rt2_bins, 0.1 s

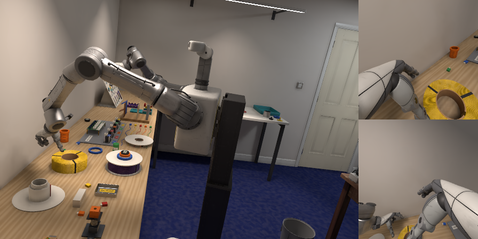R 597 -65 1263, 19 68 -70, 98 -20 7, 104, tips 9 -10 133, 26 112 135, 7 113 135, -11 43 72. L 722 157 934, -8 -39 -92, -99 13 3, 104, tips 9 10 133, 26 -112 135, 7 -113 135, -11 -44 71. Base. Camera -79 1259 1513, 16 -95 -27, -97 -21 14

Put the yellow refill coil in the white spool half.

0 133 130 109 126 131 131 0 128 128 128 128 128 128 128 128 128 128 128 128 125 130 125 126 129 133 0 128 128 128 128 128 128 128 128 128 128 128 128 128 128 128
